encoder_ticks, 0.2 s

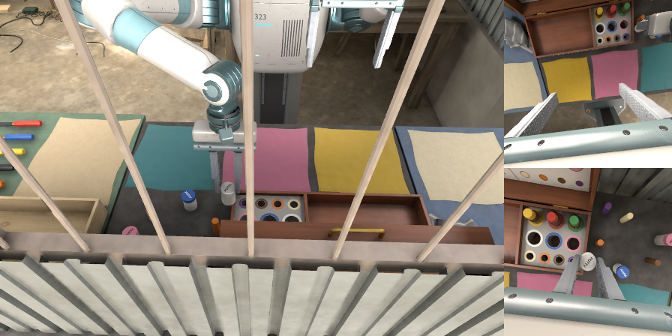R joints 120 26 -116 97 -76 71 -114, 661 -123 132, 20 -1 -98, -1 -100 1, 34. L joints 141 26 -106 92 -45 97 -118, 509 119 375, 0 0 -100, 0 -100 0, 128. Torso joints 554. Base. Camera 1144 -45 784, -64 -3 -77, -3 100 -1
3413,2340,726,3153,1189,2856,746,34,3650,2347,837,3099,1533,3151,708,128,554,0,0,2048

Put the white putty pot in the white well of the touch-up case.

3393,2246,745,3078,1205,2856,767,32,3650,2348,837,3100,1534,3151,708,128,554,0,0,2048
